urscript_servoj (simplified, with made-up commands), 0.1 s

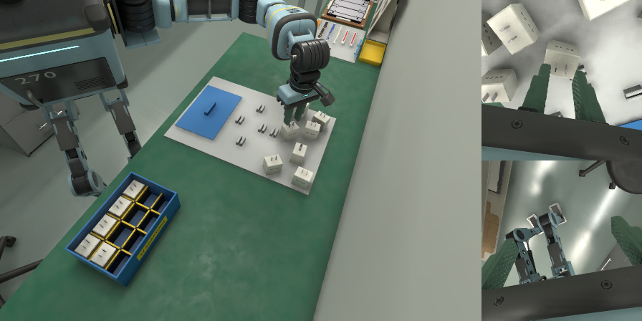R joints 152 75 -76 141 -51 109 -91, 280 -298 258, 0 0 -100, -26 -97 0, 110. L joints 113 84 -77 91 -91 93 10, 454 570 87, 0 0 -100, 4 -100 0, 27. Torso joints 311. Base. Camera 908 152 682, -51 29 -81, 43 90 5
right: servoj([2.6597, 1.3024, -1.3192, 2.4536, -0.8858, 1.9018, -1.5927])
right: rq_move(0)
left: servoj([1.9763, 1.4620, -1.3424, 1.5948, -1.5929, 1.6236, 0.1676])
left: rq_move(192)
set_torso([0.311])
set_base([0.000, 0.000, 0.0000])

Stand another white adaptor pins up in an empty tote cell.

left: servoj([1.9421, 1.4638, -1.3554, 1.5965, -1.5972, 1.5751, 0.1683])
